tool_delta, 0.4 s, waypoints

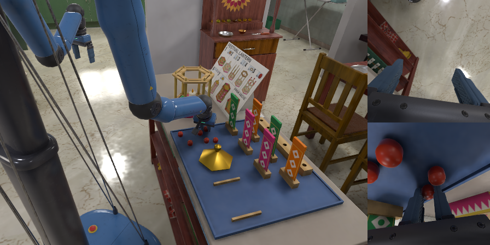R 127 707 969, 16 87 47, -95 0 32, 22. L -501 490 1260, 0 100 0, -87 0 49, 94. Base. Camera 1535, 2 57 82, 100 -3 0

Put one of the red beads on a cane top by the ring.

R392516414500500500495 B500500500
